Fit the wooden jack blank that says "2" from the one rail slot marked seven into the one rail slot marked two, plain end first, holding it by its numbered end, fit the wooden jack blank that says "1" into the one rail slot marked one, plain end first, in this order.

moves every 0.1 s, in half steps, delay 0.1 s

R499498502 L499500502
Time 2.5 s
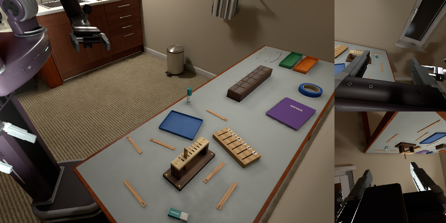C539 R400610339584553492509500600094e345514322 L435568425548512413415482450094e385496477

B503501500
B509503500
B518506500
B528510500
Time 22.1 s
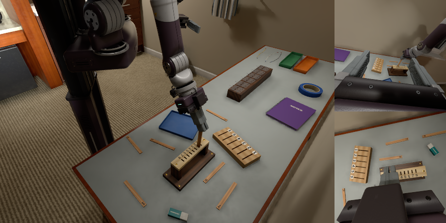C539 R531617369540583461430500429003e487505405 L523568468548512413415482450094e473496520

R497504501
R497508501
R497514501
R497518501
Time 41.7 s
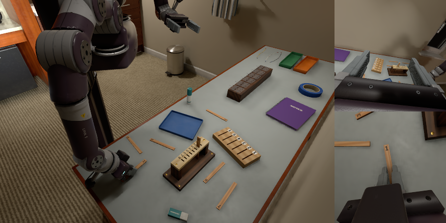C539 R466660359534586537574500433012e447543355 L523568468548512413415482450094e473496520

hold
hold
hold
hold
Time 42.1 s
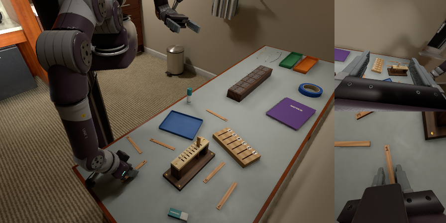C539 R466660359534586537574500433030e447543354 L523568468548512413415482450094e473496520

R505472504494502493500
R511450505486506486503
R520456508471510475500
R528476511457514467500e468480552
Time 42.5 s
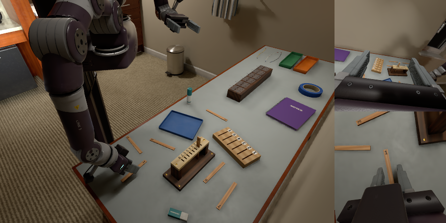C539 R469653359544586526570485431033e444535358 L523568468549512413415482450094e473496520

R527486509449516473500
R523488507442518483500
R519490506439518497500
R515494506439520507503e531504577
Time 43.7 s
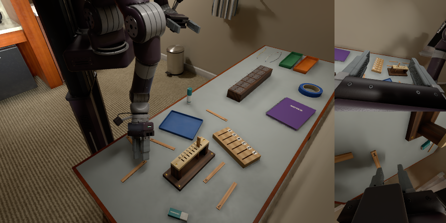C539 R476649365491574434577463448036e493538395 L524568468549512413415482450094e473496520

R500494522508524559500
R502502522517524554500
R497522514515516536500
R493538501508508516500
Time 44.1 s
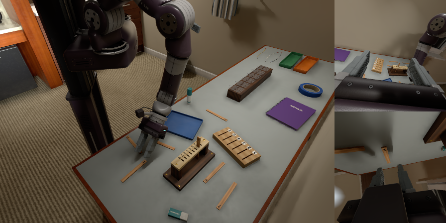C539 R476650369455570445576497435036e508541399 L524568468549512413415482450094e473496520

R493528497
hold
hold
R500498500500500500500
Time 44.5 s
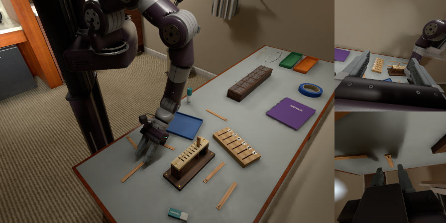C539 R475654368452569446575500434036e508545398 L523568468549512413415482450094e473496520

hold
hold
R499500502500500500495
R497502501
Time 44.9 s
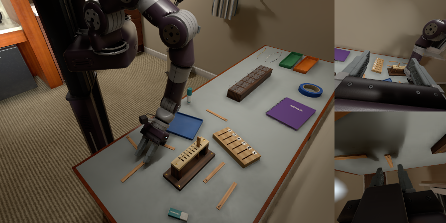C539 R475654368452569446575500434031e508545397 L524568468548512413415482450094e473496520

R498506499
R498508499
R496510498501500498494
R496510500
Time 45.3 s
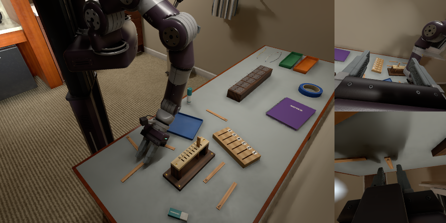C539 R475656368452570447575500433025e508547397 L524568468548512413415482450094e473496520

R497510501
R498508499
R496508498
R498508499
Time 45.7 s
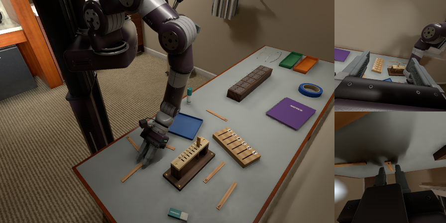C539 R475658367452570447575500433025e508549396 L524568468548512413415482450094e473496520

R499506502
R499504502
R497504501
R497504501
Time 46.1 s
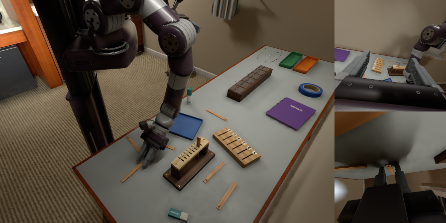C539 R475660367452570447575500433025e508551396 L524568468548512413415482450094e473496520

R497502501
R497498501
hold
hold
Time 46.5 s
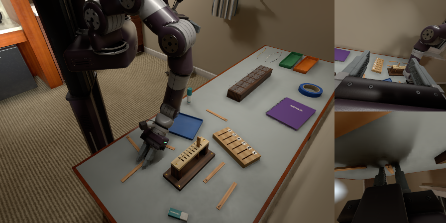C539 R475660367452570447575500434025e508551396 L523568468548512413415482450094e473496520

hold
hold
hold
hold
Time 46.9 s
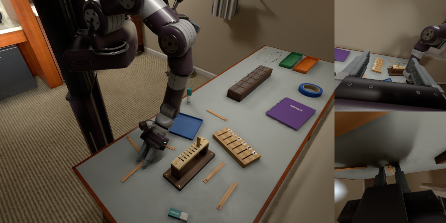C539 R475660367452570447575500434025e508551396 L523568468548512413415482450094e473496520

R499496502500500500475
hold
hold
hold
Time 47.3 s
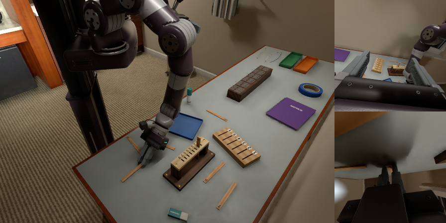C539 R475660367452570447575500433012e508551396 L524568468548512413415482450094e473496520

hold
hold
R502464501496504498500
R507434503492510493500
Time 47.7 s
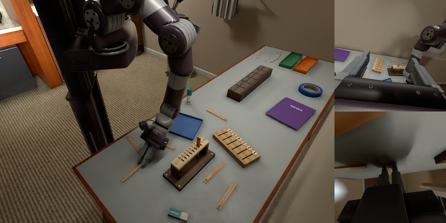C539 R475657367452570446574499433012e508548396 L524568468548512413415482450094e473496520

R523436507482528480500
R539452510472544469500
R549460511465552464500
R551464512464552462500
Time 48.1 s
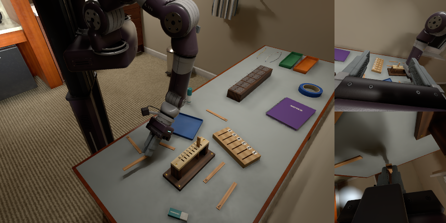C539 R483646369452570447550472418012e510536401 L523568468549512413415482450094e473496520

R551466512466552462500
R551466512466552462500
R551466512466552460500
R549466513466552462500
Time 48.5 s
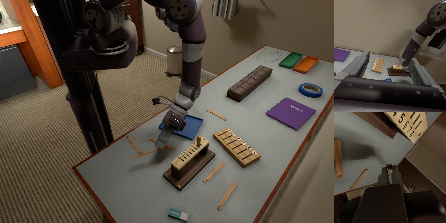C539 R495638372451570448504442419012e512530407 L524568468548512413415482450094e473496520

R549466511464552462500
R549466511464552462500
R549466511466552462500
R549468513465552464500
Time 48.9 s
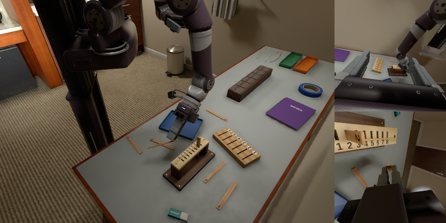C539 R506631374451570449457429444012e514525411 L524568468549512413415482450094e473496520

R549466511465552464500e498490516 Le502500501
R549466511465552464500
R549466513465552464500
R549466513465550464500
